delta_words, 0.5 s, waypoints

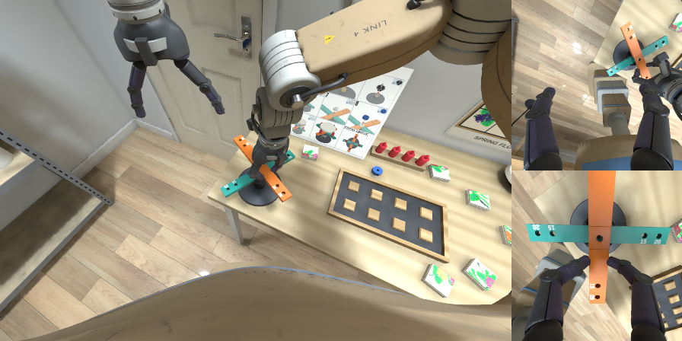R 30 454 281, -4 100 5, 84 0 54, 23, tips 0 -17 145, 0 22 146. L -142 249 294, 0 100 0, 100 0 6, 126, tips 0 75 146, 0 -74 147. Base. Camera 587, 0 84 54, 100 0 0

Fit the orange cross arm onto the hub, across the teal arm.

R down 23 near 1 tipaway 0 close 15t500532482i500452470 L right 0 B500500500
